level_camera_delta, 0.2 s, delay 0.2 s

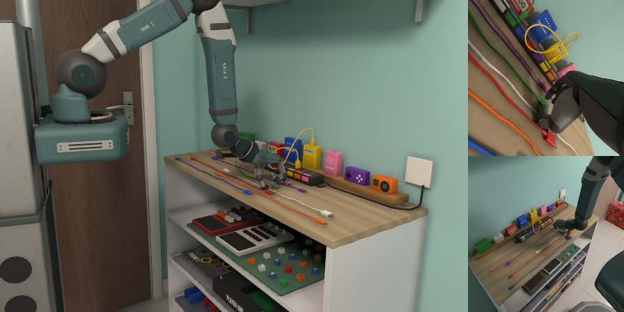R 126 374 1128, 32 95 -5, 80 -24 54, 7, tips 18 31 106, 18 64 108, 6 43 74. Base. Camera 376, 0 24 97, 100 -1 0

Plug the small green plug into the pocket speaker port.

R500502501500500500494t500504501i501493500m500500500 B500500500
